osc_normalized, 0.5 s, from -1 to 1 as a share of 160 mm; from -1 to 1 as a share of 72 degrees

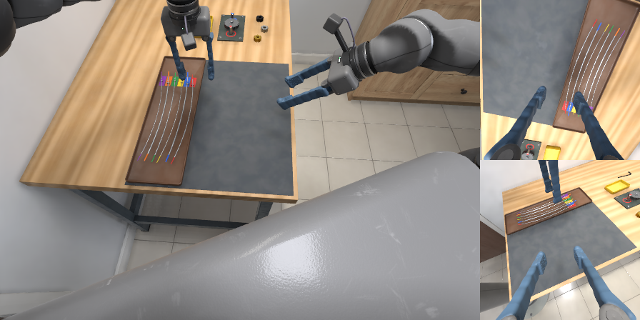R 432 -288 160, 46 54 -71, 76 -65 0, 60. L 596 -96 144, 0 1 -100, 34 94 1, 60. Camera 80 -23 605, 43 -17 -89, -36 -93 0

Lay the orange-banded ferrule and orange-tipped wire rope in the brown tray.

[0.000, 0.000, 0.000, 0.000, 0.000, 0.000, 0.03, 0.000, -0.001, 0.000, 0.000, 0.000, 0.000, 0.03]
